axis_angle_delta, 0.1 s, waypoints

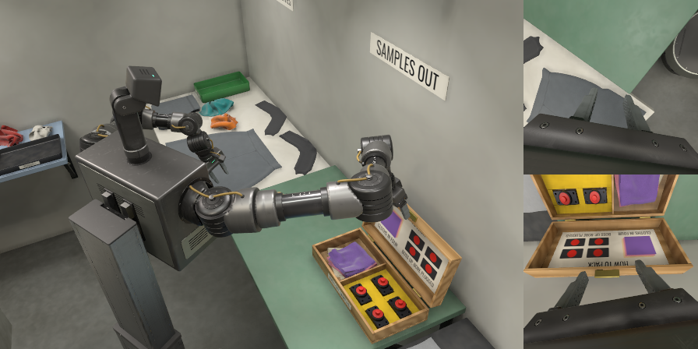R 577 -519 319, 32 -19 -93, 34 94 -7, 84. L 542 241 162, 27 -14 -95, -94 18 -30, 46. Base. Camera -519 -956 1376, 58 53 -61, 61 -78 -9

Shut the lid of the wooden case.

right position: 1.2 -1.1 -0.1; rotation: 0.29 -0.18 -0.94 4.3; gripper: 8.6
left position: 0.0 0.0 0.0
base: 0.0 0.0 0.0
